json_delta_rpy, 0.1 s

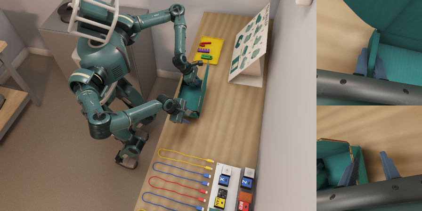R 521 -143 110, 43 31 -85, 6 -95 -32, 44. L 514 141 27, 56 3 -83, 6 -100 0, 9. Base. Camera 703 -815 1198, -26 52 -81, 94 33 -9

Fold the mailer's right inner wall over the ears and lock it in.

{"right": {"position": {"x": -0.6, "y": 8.2, "z": 2.3}, "rotation": {"roll": -1.0, "pitch": -0.3, "yaw": -0.1}, "grip": 0.48}, "left": {"grip": 0.00}}
